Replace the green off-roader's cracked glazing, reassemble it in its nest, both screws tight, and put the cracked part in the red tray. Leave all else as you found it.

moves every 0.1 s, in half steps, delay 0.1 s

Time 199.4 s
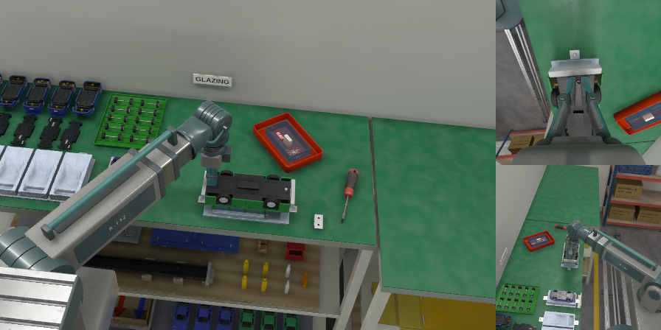C548 R497808517500600506510494599008e480753494

hold
hold
R500506496
hold
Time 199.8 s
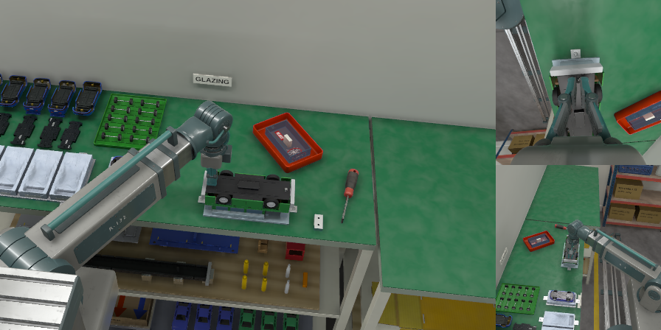C548 R497807516500600506511494599005e481752494

hold
hold
hold
hold
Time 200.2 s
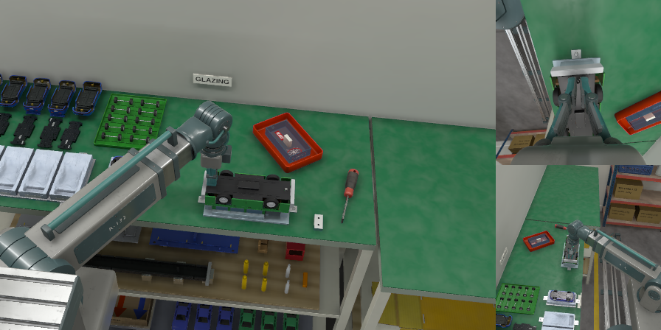C548 R497807516500600506511494599006e480752494

hold
R500498502498500498516
R500492502496500500500
R500488504492500501500
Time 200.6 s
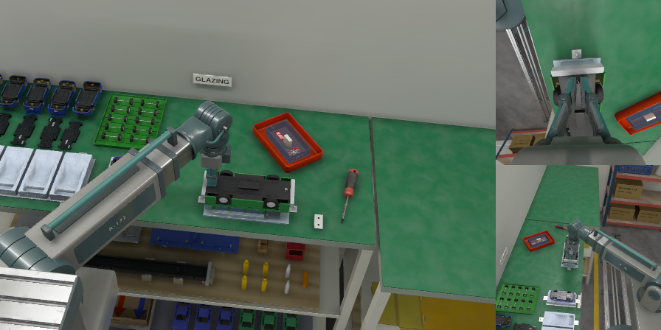C548 R497807516500600505511495599006e480752494

R500488504490500501500
R500490502
hold
R500498500
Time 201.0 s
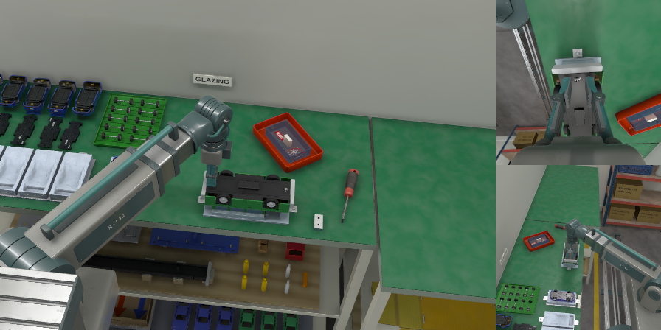C548 R497806516500600500511500599022e481751497

hold
hold
hold
hold
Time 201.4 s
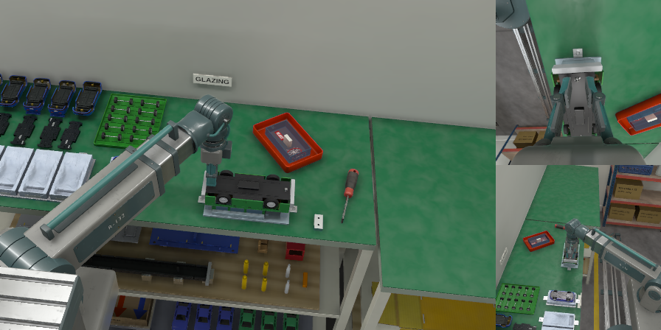C548 R497806516500600500511500599022e481751497

hold
hold
hold
hold
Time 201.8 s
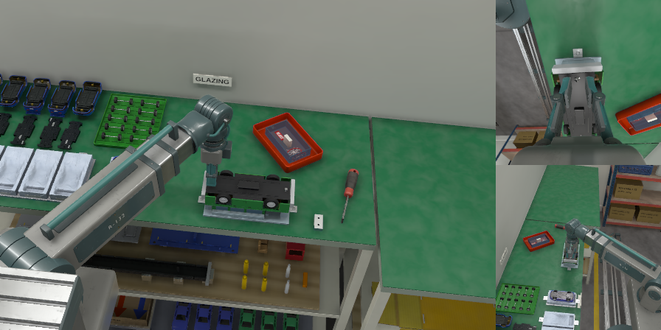C548 R497806516500600500511500599022e481751497

hold
hold
hold
R500500498500488500500
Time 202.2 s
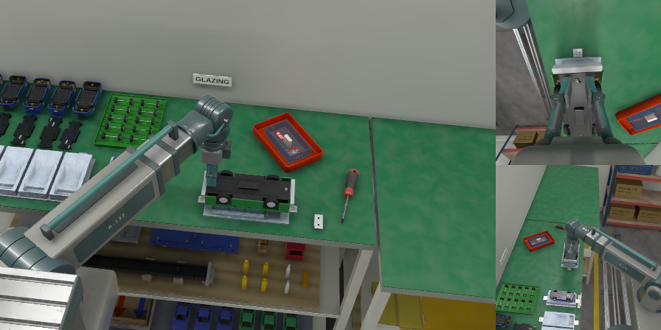C548 R497806516500600500511500599022e481751497

R500500498500474500500
R498500496500452500500
R496500494500436500500
R496500494500424500500
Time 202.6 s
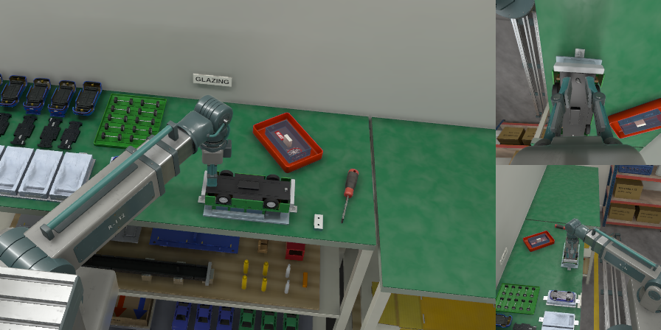C548 R497806516500600500493500600022e481751497

R496500494500418500500
R498500494500416500500
R498502494500420500500
R498502494500436500500
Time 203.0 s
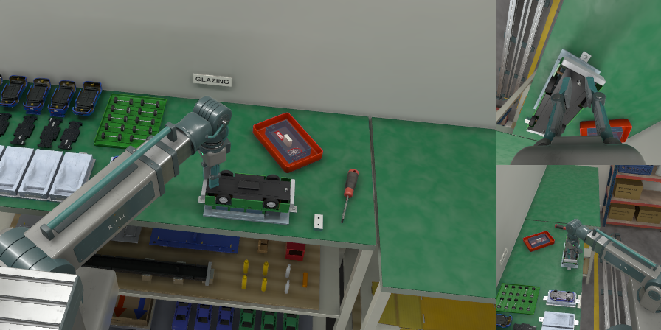C548 R496806515500600500448500585022e480751496

R498500494500452500500
R498500496500472500500
hold
hold
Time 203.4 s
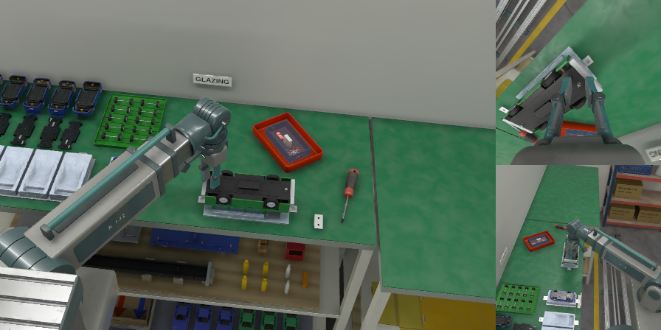C548 R496806514500600500427500569022e480751495

hold
hold
R500504502500506500500
R498508502500512500500
R498514502500514500500
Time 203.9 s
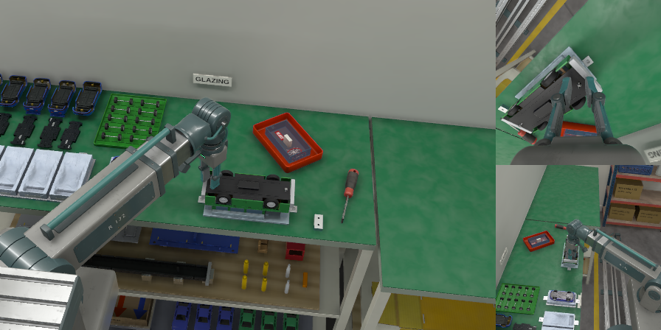C548 R496806514500600500428500569022e480751495

R498516502500512500500
hold
hold
R500502500
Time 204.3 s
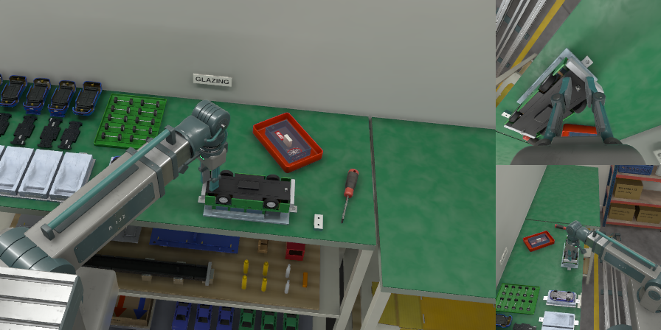C548 R495808515500600500432500574022e479753495

hold
hold
R500502500500500500485
hold
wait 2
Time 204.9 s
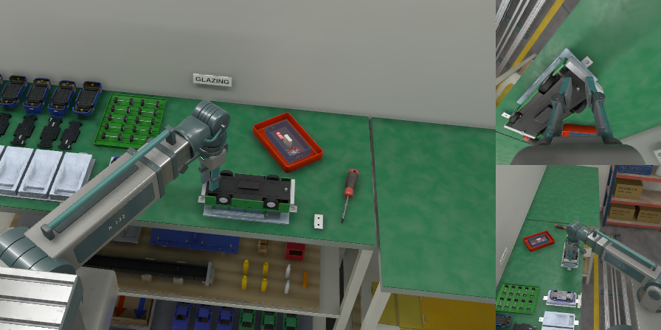C548 R495808515500600500432499574019e479753495

hold
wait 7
R500498500
R500496500
R500492500
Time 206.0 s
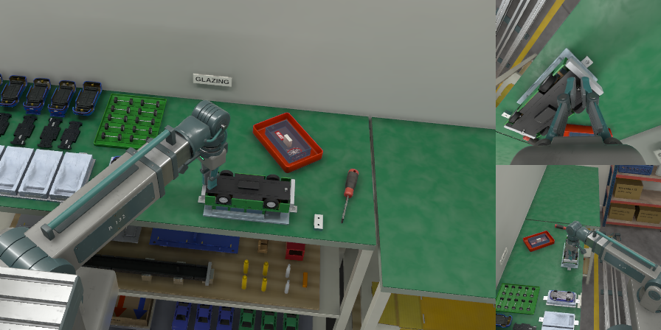C548 R495808515500600500432500574008e479753495

R500488500
R500484500
R500484500
R500486500
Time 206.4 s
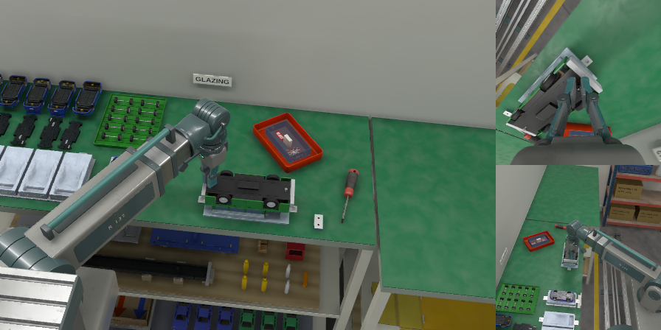C548 R495806515500600500432500574008e479752495

hold
hold
hold
hold
R502498498500488500500
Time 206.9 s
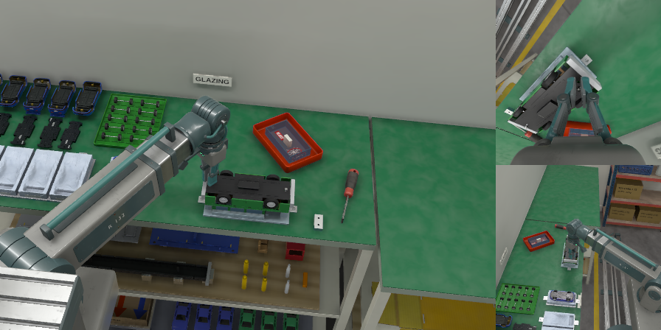C548 R495805515500600500432500574008e479750495

R502496498498476500500
R504494496496466502500
R504494496496460502500
R506494496494454504500
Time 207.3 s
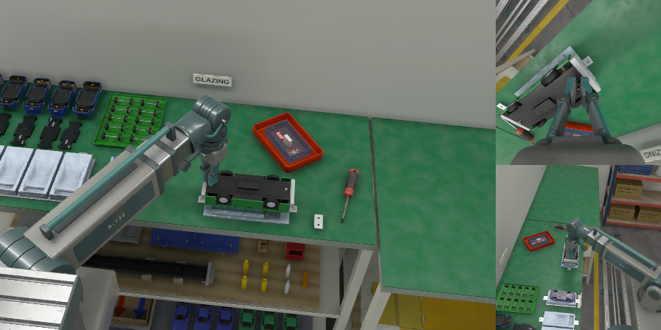C548 R496804514499600499423500564008e480750496

R506494498491450507500
R506496498487446507500
R508496499485442507500
R506496500480440506500
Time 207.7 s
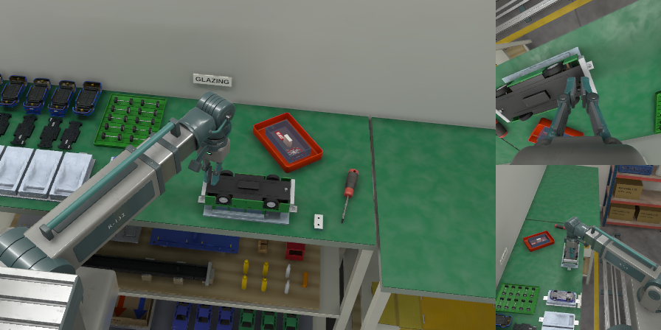C548 R497803514497600493408500538008e482749498

R506496500476440504500
R506496501472438502500
R506496503468438501500
R504496506464436499500
